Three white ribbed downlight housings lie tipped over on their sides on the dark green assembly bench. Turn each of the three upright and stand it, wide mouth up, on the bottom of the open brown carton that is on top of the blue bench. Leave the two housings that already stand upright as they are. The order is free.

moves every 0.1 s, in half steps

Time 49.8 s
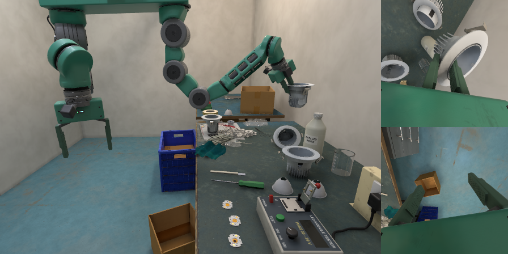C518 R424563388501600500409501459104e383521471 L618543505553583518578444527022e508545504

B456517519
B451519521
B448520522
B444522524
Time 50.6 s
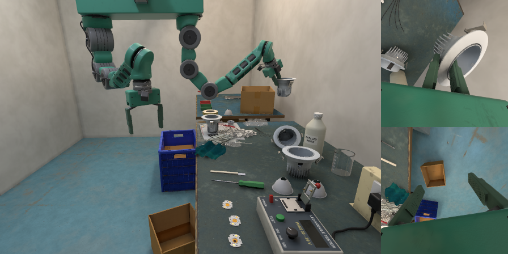C518 R457563438501600500415501447104e404521513 L632543580550583525574444538022e524545564

B431526530
B431526530
B431526530
B431526529
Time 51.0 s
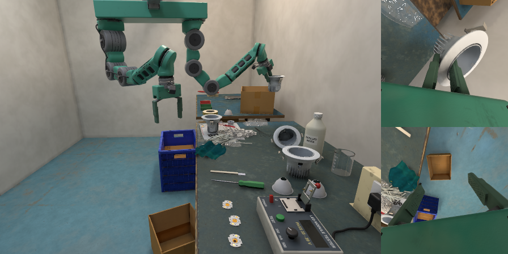C518 R474563471501600500420501440104e415521542 L636543629548583529570444544022e529545602

B432526529
B433526529
B434526529
B436525527
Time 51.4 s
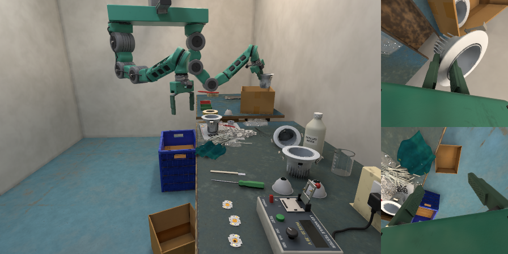C518 R488563505501600500426501433104e423521570 L635543676545583533566444550022e531545641

B439523526
B443521525
B446520523
B450519521
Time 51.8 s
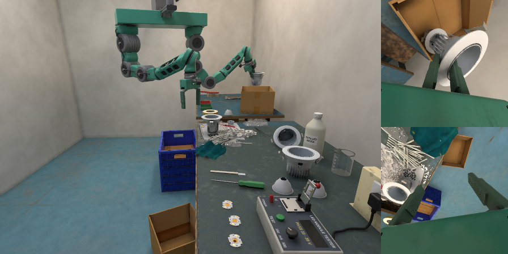C518 R496563531501600500431501428104e427521595 L632543712542583536563444554022e530545673

B454518520
B460516518
B465514515
B470512513
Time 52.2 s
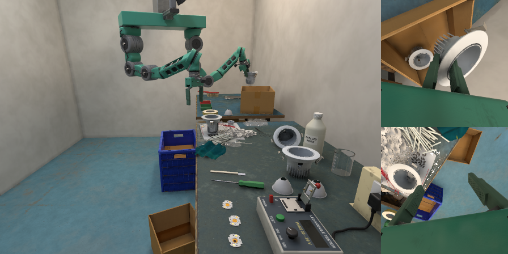C518 R502563557501600500435501424104e429521613 L626543746540583539559444558022e528545697

B475510510
B481508508
B487506506
B493503504
